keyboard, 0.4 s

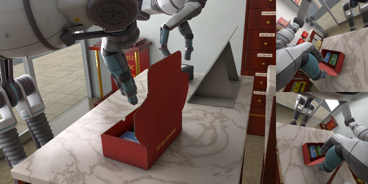R -35 233 609, 25 97 6, -24 0 97, 42, tips 21 27 154, 30 89 155, 6 90 155. L 122 223 885, 9 97 -24, 92 1 38, 40, tips 21 -28 153, 30 -88 154, 6 -90 154. Base. Camera 482, -2 36 93, 100 6 0

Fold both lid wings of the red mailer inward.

R> d15 f53 w2 i1 q4 x1 L> d13 f37 s10 e12 z2
